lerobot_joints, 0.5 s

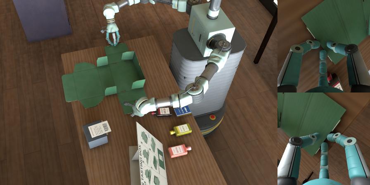R joints 86 47 -95 63 -86 88 -105, 590 -300 19, 1 48 -88, -1 -88 -48, 18, tips 0 -17 147, 14 10 146, -14 10 146. L joints 88 46 -100 59 -82 87 -111, 599 312 20, 2 -48 -88, -3 -88 48, 19, tips 0 17 147, 15 -11 147, -14 -10 146. Torso joints 246. Base. Camera 906 1322 1586, -18 -58 -80, -96 29 1
{"right_j1.pos": 86.1, "right_j2.pos": 46.6, "right_j3.pos": -95.4, "right_j4.pos": 62.9, "right_j5.pos": -86.0, "right_j6.pos": 88.0, "right_j7.pos": -104.7, "right_grip.pos": 13, "right_thumb_x.pos": 0.0, "right_thumb_y.pos": -17.2, "right_thumb_z.pos": 146.6, "right_index_x.pos": 13.6, "right_index_y.pos": 10.2, "right_index_z.pos": 146.2, "right_middle_x.pos": -13.7, "right_middle_y.pos": 10.3, "right_middle_z.pos": 146.1, "left_j1.pos": 88.0, "left_j2.pos": 45.7, "left_j3.pos": -99.7, "left_j4.pos": 58.7, "left_j5.pos": -81.9, "left_j6.pos": 87.3, "left_j7.pos": -111.0, "left_grip.pos": 14, "left_thumb_x.pos": 0.0, "left_thumb_y.pos": 17.3, "left_thumb_z.pos": 146.6, "left_index_x.pos": 14.9, "left_index_y.pos": -10.5, "left_index_z.pos": 146.8, "left_middle_x.pos": -14.0, "left_middle_y.pos": -10.3, "left_middle_z.pos": 146.3, "t1.pos": 245.7, "forward.pos": 0.0, "left.pos": 0.0, "turn_left.pos": 0.0}

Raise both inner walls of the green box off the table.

{"right_j1.pos": 80.6, "right_j2.pos": 46.9, "right_j3.pos": -89.9, "right_j4.pos": 54.5, "right_j5.pos": -75.8, "right_j6.pos": 92.4, "right_j7.pos": -117.8, "right_grip.pos": 16, "right_thumb_x.pos": 0.0, "right_thumb_y.pos": -17.1, "right_thumb_z.pos": 146.6, "right_index_x.pos": 20.0, "right_index_y.pos": 4.5, "right_index_z.pos": 148.1, "right_middle_x.pos": -20.5, "right_middle_y.pos": 3.7, "right_middle_z.pos": 148.0, "left_j1.pos": 82.3, "left_j2.pos": 46.4, "left_j3.pos": -93.7, "left_j4.pos": 50.7, "left_j5.pos": -72.1, "left_j6.pos": 92.0, "left_j7.pos": -124.8, "left_grip.pos": 14, "left_thumb_x.pos": 0.0, "left_thumb_y.pos": 17.4, "left_thumb_z.pos": 146.5, "left_index_x.pos": 17.0, "left_index_y.pos": -4.2, "left_index_z.pos": 146.4, "left_middle_x.pos": -19.0, "left_middle_y.pos": -4.1, "left_middle_z.pos": 147.3, "t1.pos": 245.7, "forward.pos": 0.0, "left.pos": 0.0, "turn_left.pos": 0.0}
